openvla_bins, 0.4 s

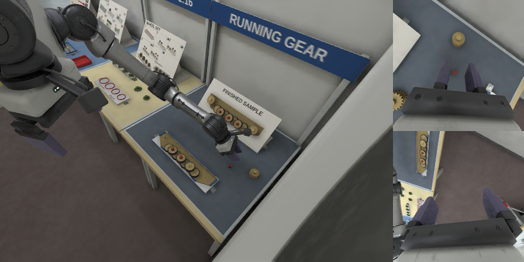R -218 -13 341, 1 62 78, -26 76 -60, 94. L 171 101 830, 58 69 44, -37 70 -61, 33. Base. Camera 799, 5 -65 -76

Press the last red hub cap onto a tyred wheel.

128 128 128 128 128 128 255 126 147 151 126 137 136 89 128 128 128
